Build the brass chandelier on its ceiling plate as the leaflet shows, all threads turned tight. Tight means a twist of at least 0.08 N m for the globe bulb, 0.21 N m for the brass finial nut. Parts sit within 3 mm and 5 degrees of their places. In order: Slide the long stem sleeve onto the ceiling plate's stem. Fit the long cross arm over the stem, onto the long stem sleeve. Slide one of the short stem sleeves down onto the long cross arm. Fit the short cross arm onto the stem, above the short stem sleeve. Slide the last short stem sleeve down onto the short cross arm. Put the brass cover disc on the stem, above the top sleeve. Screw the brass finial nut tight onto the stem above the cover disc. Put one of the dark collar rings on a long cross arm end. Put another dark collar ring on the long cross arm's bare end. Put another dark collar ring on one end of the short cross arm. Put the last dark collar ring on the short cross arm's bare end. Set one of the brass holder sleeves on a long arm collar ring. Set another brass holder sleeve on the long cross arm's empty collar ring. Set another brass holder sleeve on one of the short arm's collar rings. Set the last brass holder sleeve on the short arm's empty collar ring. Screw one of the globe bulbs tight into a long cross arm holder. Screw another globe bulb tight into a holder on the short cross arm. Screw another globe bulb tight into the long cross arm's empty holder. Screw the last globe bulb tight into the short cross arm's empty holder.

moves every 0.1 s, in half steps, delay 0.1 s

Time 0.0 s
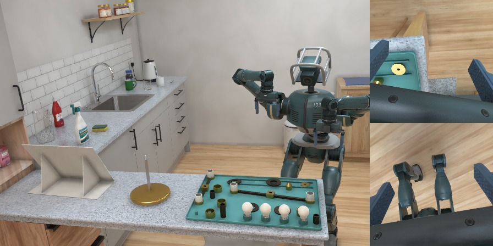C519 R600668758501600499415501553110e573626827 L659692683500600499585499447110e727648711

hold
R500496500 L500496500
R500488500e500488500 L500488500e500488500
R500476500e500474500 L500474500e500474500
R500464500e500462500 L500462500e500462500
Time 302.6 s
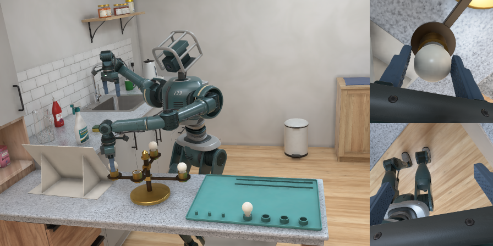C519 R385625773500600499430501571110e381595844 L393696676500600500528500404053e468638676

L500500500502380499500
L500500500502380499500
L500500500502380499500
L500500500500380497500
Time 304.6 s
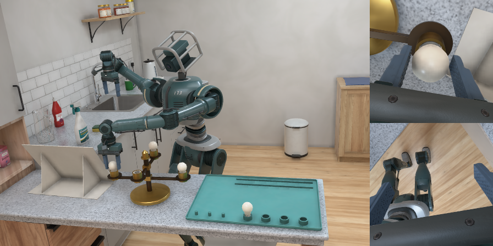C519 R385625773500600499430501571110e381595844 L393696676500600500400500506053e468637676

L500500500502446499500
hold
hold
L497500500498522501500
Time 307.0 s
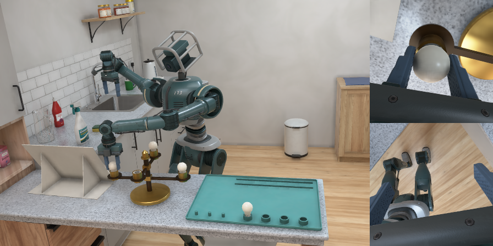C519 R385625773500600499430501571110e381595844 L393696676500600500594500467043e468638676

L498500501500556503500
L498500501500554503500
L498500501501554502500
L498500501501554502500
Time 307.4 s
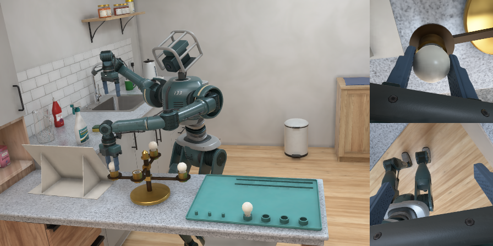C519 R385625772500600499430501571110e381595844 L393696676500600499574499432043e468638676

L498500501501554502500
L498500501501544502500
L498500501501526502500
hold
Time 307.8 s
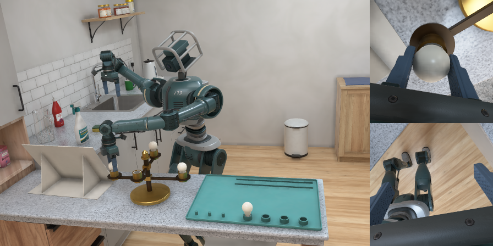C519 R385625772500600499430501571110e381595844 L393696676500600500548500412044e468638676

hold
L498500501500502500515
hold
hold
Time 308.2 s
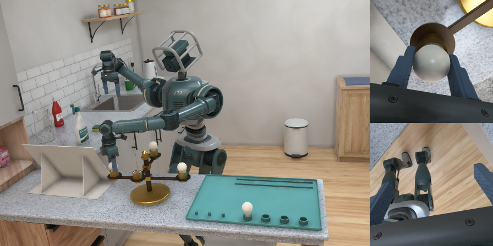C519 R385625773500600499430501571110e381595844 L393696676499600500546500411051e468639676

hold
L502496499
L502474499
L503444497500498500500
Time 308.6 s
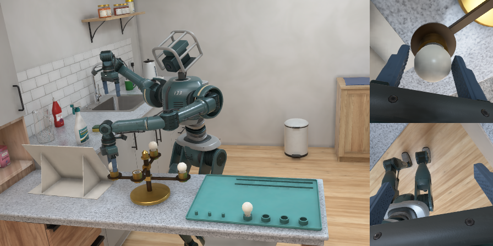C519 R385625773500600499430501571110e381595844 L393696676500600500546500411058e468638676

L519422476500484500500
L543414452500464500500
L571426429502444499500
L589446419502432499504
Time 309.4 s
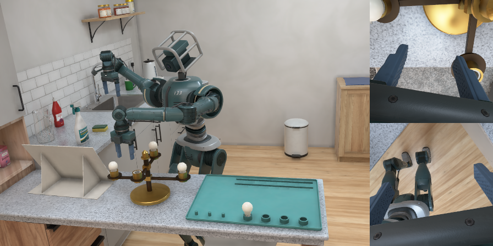C519 R385625773500600499430501571110e381595844 L421674653500600500595500469062e498628660

L609514428500396500500
L608516432502396499500
L606522436503396497500
L604524438502394499500
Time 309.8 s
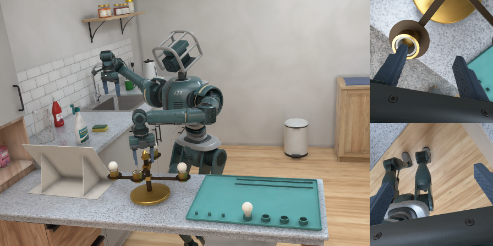C519 R385625773500600499430501571110e381595844 L444677638499600500591501542062e519630657

L604524441500394497500
L602524445500396497500
L602528447502396499500
L605530448500394500500
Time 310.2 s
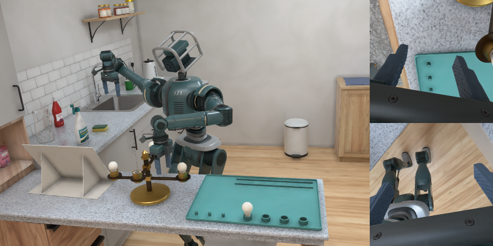C519 R385625773500600499430501571110e381595844 L466682626500600500536500593062e536633658

L607530448500394500500
L607532448500396500500e563508520
L610534451502396499500e556504521
L614534453502396499500
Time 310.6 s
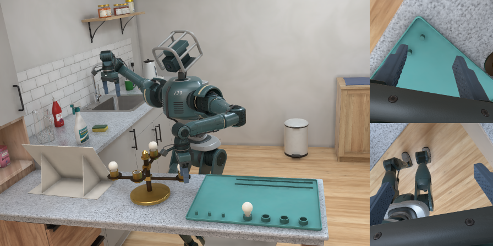C519 R385625773500600499430501571110e381595844 L489689615499600500461500592062e549635662

L618538455502398499500
L622540457500400500500
L625540460499406498500
L626538464499414498500
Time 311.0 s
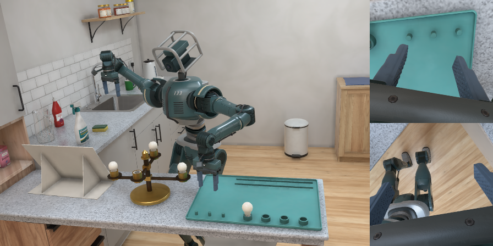C519 R385625772500600499430501571110e381595844 L514697606499600500409499541062e559637667

L625538472500424500500
L620536479500434500500
L594528488500452500500
L563518495500470500500
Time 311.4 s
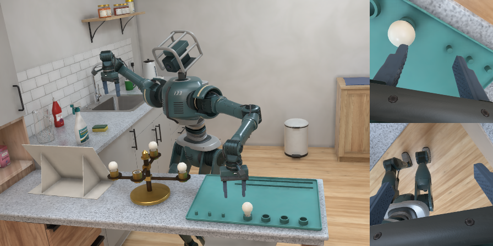C519 R385625773500600499430501571110e381595844 L540705601499600500401499489062e565638671

L534508498500486500500
L516504497500494497500
L504502499
L500500500500500500500
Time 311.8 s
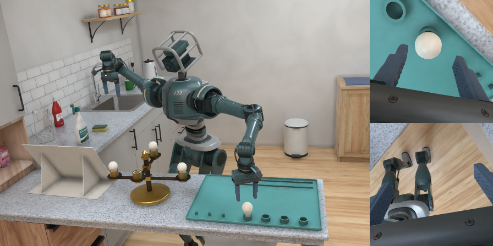C519 R385625773500600499430501571110e381595844 L546707600500600500402500479062e566638671

hold
L500500500
L500504500
L501522504
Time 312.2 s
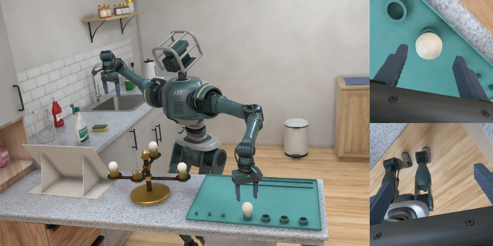C519 R385625773500600499430501571110e381595844 L546707600499600500402499479062e566638671

L503544510500500497500
L504558507
L501558502
L500546500
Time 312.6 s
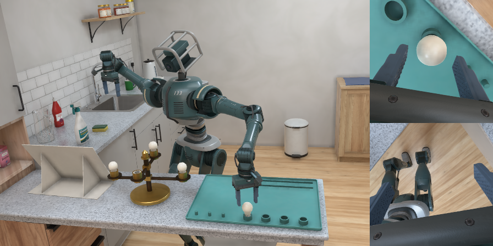C519 R385625773500600499430501571110e381595844 L547716601501600500402501479062e565640670

L500528500
L500510500
L500502500
L500500500500500500477
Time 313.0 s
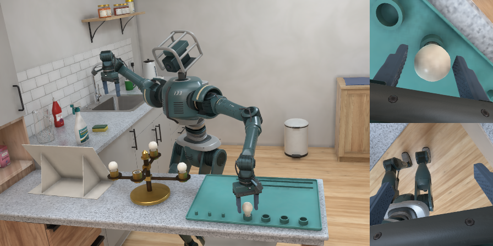C519 R385625773500600499430501571110e381595844 L547721601501600500402501479062e564641670

hold
L500500500
hold
hold
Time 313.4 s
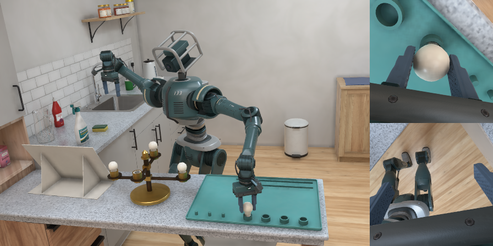C519 R385625773500600499430501571110e381595844 L547721601501600500402501479043e564641670

hold
L500474500
L496444501500498500500
L474416509500492500500
L449402516501486502500
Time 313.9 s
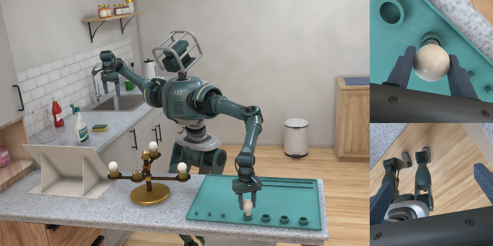C519 R385625772500600499430501571110e381595844 L546714602501600500402501478043e567639672

L427402521501480502500
L412410526502474499500
L399420529502470499500
L392428529503468500500
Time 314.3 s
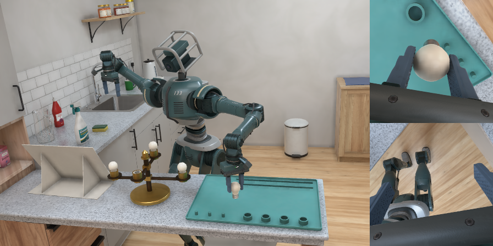C519 R385625773500600499430501571110e381595844 L530694606501600499407500462043e566637671

Re500500500 L390436530503466500500e461484475
L389442532500464500500
L385446533500464500500
L383454534503462500500
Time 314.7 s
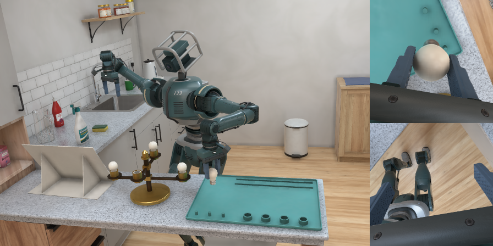C519 R385625773500600499430501571110e381595844 L507680612500600499420500440043e557634665

L380458534503460500500
L379462535500460500500
L379468535500462500500
L377472533501462502500e410478478
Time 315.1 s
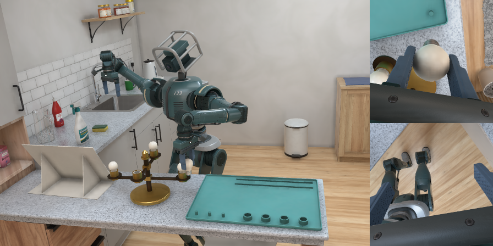C519 R385625772500600499430501571110e381595844 L481672620501600500440500420043e540631659

L375478533501464502500e405474485
L374484536500466500500
L374490536500468500500
L376496535500470500500
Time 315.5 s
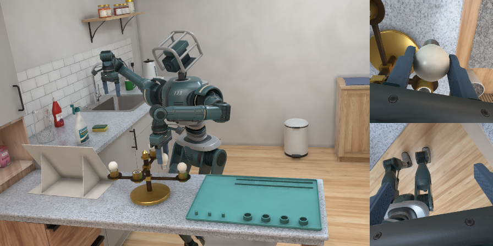C519 R385625773500600499430501571110e381595844 L455667627500600500462500408043e519626657

L380506534500472500500
L389512532498478501500
L415514523498486501500
L445512514498492501500
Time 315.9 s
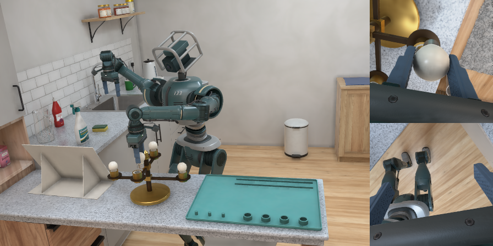C519 R385625773500600499430501571110e381595844 L431669634500600500479500402043e498626660

L472510507500494500500
L490504503
L497500500
hold
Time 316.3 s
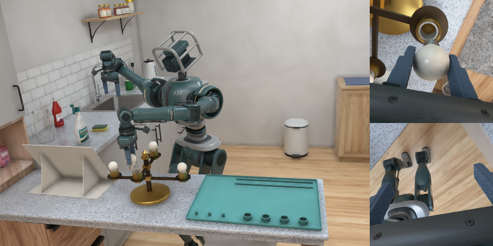C519 R385625773500600499430501571110e381595844 L425670635500600500483500401043e494626661

hold
L500500500
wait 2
L518508506
L533514512
L528516508
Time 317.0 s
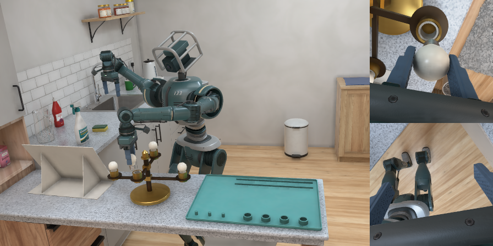C519 R385625773500600499430501571110e381595844 L427671636500600500483500402043e499627660

L511512504
L498510501
L498510501
L500516500
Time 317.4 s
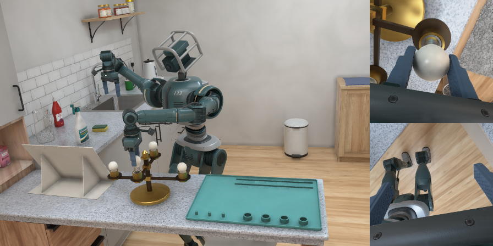C519 R385625773500600499430501571110e381595844 L429674637500600500483500402043e500628659

L502520499
L500522500
L500520500
L500514500
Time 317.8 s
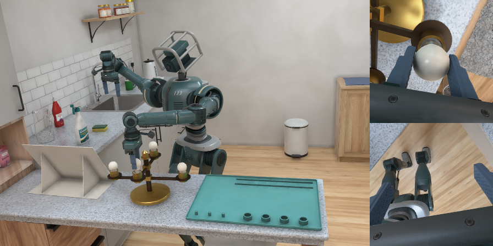C519 R385625772500600499430501571110e381595844 L430678637500600500483500402043e501630659

hold
hold
hold
L502502499501548502500
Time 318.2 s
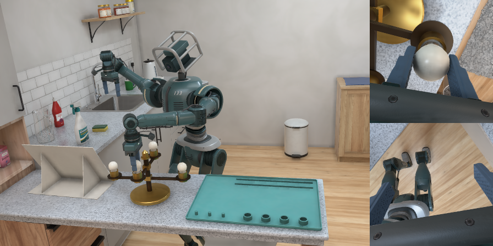C519 R385625773500600499430501571110e381595844 L430679637500600500483500402043e501630659

L502502499500596503500
L500502497498618501500
L500502497498618501500
L500502497498618501500
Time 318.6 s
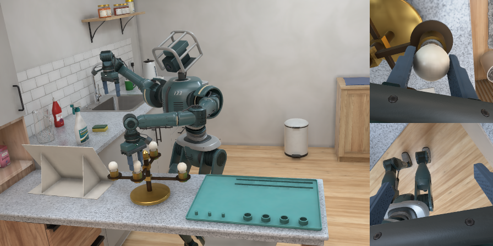C519 R385625773500600499430501571110e381595844 L430679637500600501419500441043e501631659

L500502497498620504500
L500502497498620504500
L499502496498620504500
L499502496498618504500
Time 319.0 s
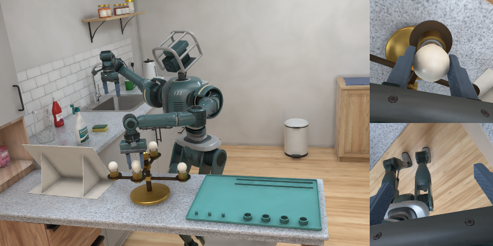C519 R385625773500600499430501571110e381595844 L429679637500600501403500524043e500632659

L497502497498618504500e506496501
L497502497500620503500
L497502497500620503500
L497502497500618503500
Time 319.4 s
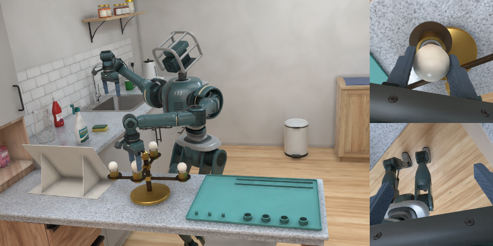C519 R385625773500600499430501571110e381596843 L429679637501600500455500589043e500631659

L497502497501618504500
L499502498500620503500
L499502498500620503500
L499502498500620503500
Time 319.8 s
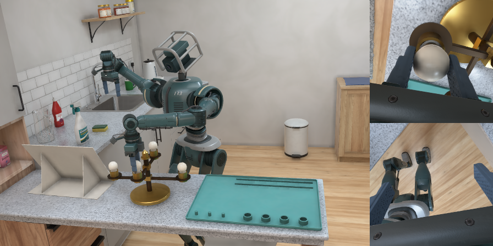C519 R385625773500600499430501571110e381595844 L429679637500600500539500592043e500632659

L499502498500618503500
L499502498500618503500
L499502498498620501500
L499504498500620503500e503494500
